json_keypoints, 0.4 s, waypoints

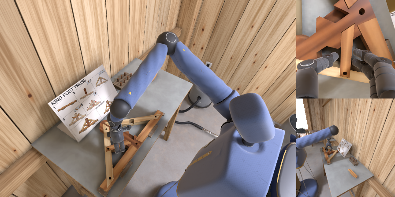R 567 192 45, -2 0 -100, -88 47 2, 38, tips 0 -31 177, 15 29 178, -15 29 178. Base. Camera 191 523 1024, 36 -56 -74, -78 -62 10
{"arm": {"points": [569.6, 191.1, 164.6, 593.1, 177.8, 44.1, 541.8, 205.2, 45.2], "thumb": [0.0, -31.3, 176.5], "index": [15.2, 29.5, 178.2], "middle": [-15.2, 29.2, 178.1]}, "base": [0.0, 0.0, 0.000]}

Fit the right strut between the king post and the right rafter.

{"arm": {"points": [591.6, 126.8, 202.3, 618.3, 114.5, 81.7, 560.8, 140.1, 82.8], "thumb": [0.0, -33.3, 176.5], "index": [15.2, 32.5, 178.2], "middle": [-15.2, 32.2, 178.1]}, "base": [0.0, -0.1, -0.001]}
